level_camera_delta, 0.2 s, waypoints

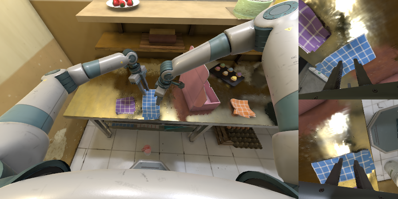R 66 587 404, -8 100 4, -45 0 -89, 34. L -24 588 487, 31 94 -15, 45 -1 89, 35. Base. Head 3 54. Camera 671, 0 82 58, 100 0 0

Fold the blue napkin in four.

R495506513499482497503 L491506486498482496500 B500500500
